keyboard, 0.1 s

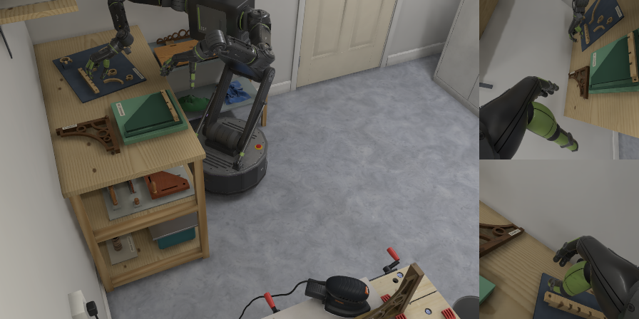R -661 1238 1789, -30 91 -28, -80 -40 -45, 31, tips 15 24 125, 24 70 126, 6 69 126, -10 40 66, -21 39 60. L -224 1010 1440, -32 91 -28, 85 14 -50, 96, tips 15 12 123, 21 -106 124, 4 -106 125, -13 -107 122, -28 -104 102. Base. Camera 1370, 0 71 71, 100 0 0

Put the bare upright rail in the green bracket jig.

R> a13 f3 w15 i3 q1 l3
